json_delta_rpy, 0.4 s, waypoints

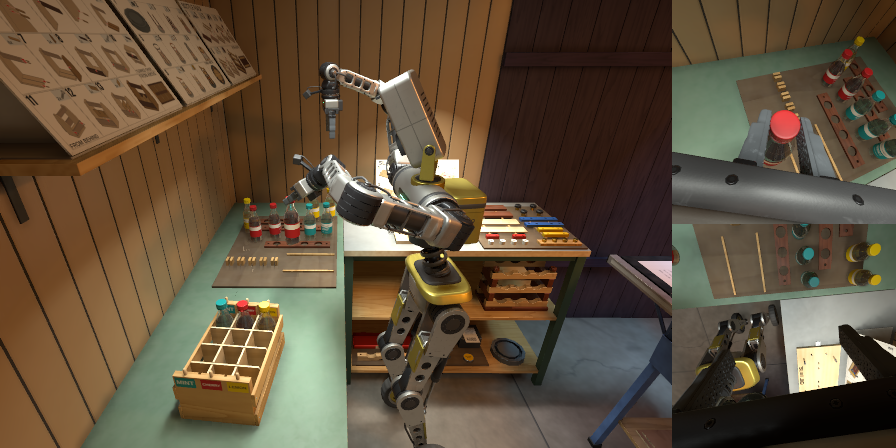R 302 -356 509, 0 0 -100, 0 -100 0, 110. L 465 -91 352, 61 -47 -64, -61 -79 0, 28. Base. Camera 459 1035 826, -11 -89 -45, -99 13 0

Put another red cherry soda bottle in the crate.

{"right": {"position": {"x": -0.3, "y": 0.1, "z": 0.2}}, "left": {"position": {"x": 64.4, "y": 142.8, "z": 0.9}, "rotation": {"roll": -0.1, "pitch": -0.4, "yaw": 16.5}, "grip": 0.00}}
